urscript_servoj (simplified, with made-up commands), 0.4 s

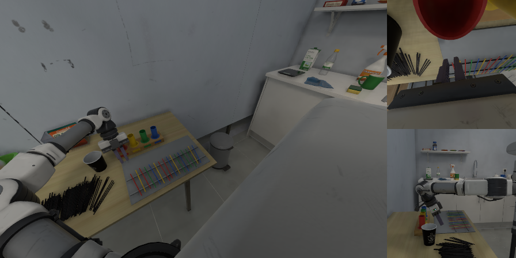R joints -34 97 96 79 64 103 135, 742 -55 59, -42 0 -91, -1 -100 1, 13. Torso joints 517. Base. Camera 234 -56 569, 58 -50 -64, -66 -75 0
servoj([-0.5982, 1.6920, 1.6804, 1.3875, 1.1206, 1.7946, 2.3526])
rq_move(225)
set_torso([0.517])
set_base([0.000, 0.000, 0.0000])

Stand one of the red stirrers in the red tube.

servoj([-0.6058, 1.6786, 1.6830, 1.4028, 1.1303, 1.7871, 2.3454])
